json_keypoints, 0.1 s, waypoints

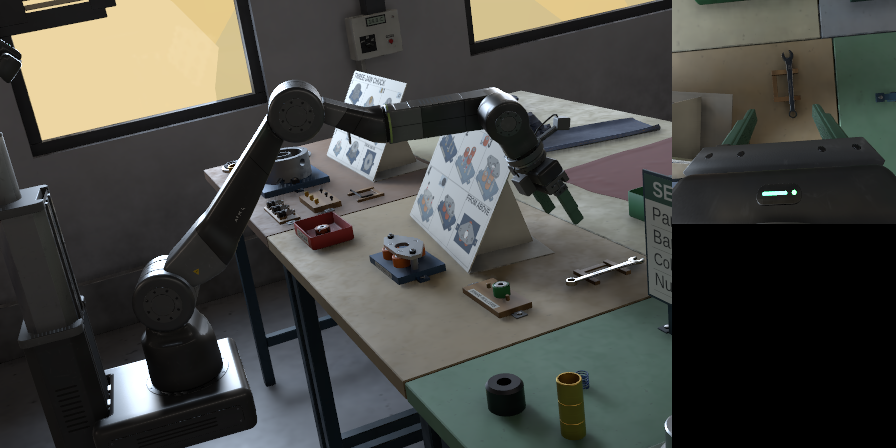R 804 -187 148, 44 1 -90, 8 -100 3, 80. Base. Camera 116 -1507 697, 18 93 -33, 95 -25 -17
{"arm": {"points": [751.1, -187.8, 255.4, 799.7, -136.7, 146.0, 808.1, -236.8, 149.2]}, "base": [0.0, 0.0, 0.000]}

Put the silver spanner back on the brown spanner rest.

{"done": true}
